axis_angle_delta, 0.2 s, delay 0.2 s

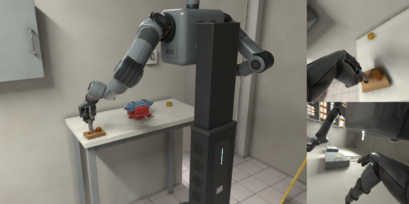R 276 -129 1229, 83 54 -12, -34 67 67, 96, tips 17 -13 122, 29 106 123, 6 107 125, -18 107 121. L 367 419 939, 0 0 -100, -98 -18 0, 11, tips 17 -34 123, 25 -64 125, 6 -60 124, -13 -40 61. Base. Camera -834 924 1420, 76 -59 -29, -62 -79 -1

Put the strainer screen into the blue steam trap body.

right position: 0.0 -0.1 0.0; thumb: 0.0 0.0 0.0
left position: 2.2 -7.7 3.9; rotation: 0.74 0.67 0.03 0.1; gripper: 0.0; thumb: 0.2 -1.8 -0.6; index: -0.1 1.2 -0.4; middle: 0.0 0.9 -0.4; ring: 0.0 -0.1 -0.4
